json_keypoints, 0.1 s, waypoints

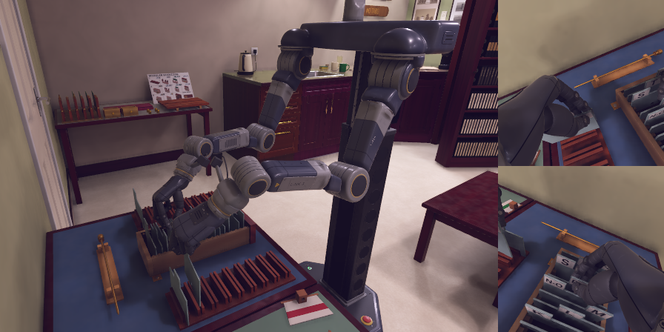R 649 2 98, 6 35 -94, 100 0 6, 0, tips 15 39 124, 23 52 125, 6 52 125, -10 43 56, -22 41 51. L 663 165 140, 5 -34 -94, -100 0 -5, 0, tips 15 -40 124, 24 -52 126, 6 -54 125, -10 -42 56, -22 -42 51. Base. Camera 844 758 600, -47 -79 -39, -86 50 1
{"right": {"points": [642.5, -39.9, 210.3, 639.3, 1.6, 97.3, 659.3, 1.7, 98.5], "thumb": [15.0, 39.1, 123.5], "index": [23.2, 52.5, 125.2], "middle": [6.0, 52.0, 124.8], "ring": [-10.0, 42.9, 55.6], "little": [-21.8, 41.5, 51.1]}, "left": {"points": [657.8, 205.8, 252.2, 653.4, 165.0, 139.0, 673.4, 165.0, 140.0], "thumb": [14.7, -40.3, 124.4], "index": [24.1, -52.4, 126.1], "middle": [5.5, -53.9, 125.1], "ring": [-10.0, -42.3, 56.1], "little": [-21.8, -42.0, 50.8]}, "base": [0.0, 0.0, 0.000]}

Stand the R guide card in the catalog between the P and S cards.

{"right": {"points": [642.2, -39.7, 209.3, 639.1, 1.7, 96.3, 659.0, 1.8, 97.6], "thumb": [15.0, 53.1, 118.5], "index": [21.6, 45.4, 122.2], "middle": [5.5, 45.5, 121.5], "ring": [-10.1, 43.2, 55.3], "little": [-20.7, 39.7, 52.8]}, "left": {"points": [658.1, 205.1, 255.7, 653.5, 164.3, 142.5, 673.5, 164.3, 143.4], "thumb": [17.0, -56.7, 118.0], "index": [21.4, -43.4, 122.4], "middle": [5.3, -47.4, 122.1], "ring": [-9.5, -41.1, 57.2], "little": [-20.8, -40.2, 52.2]}, "base": [-0.6, -0.1, 0.000]}
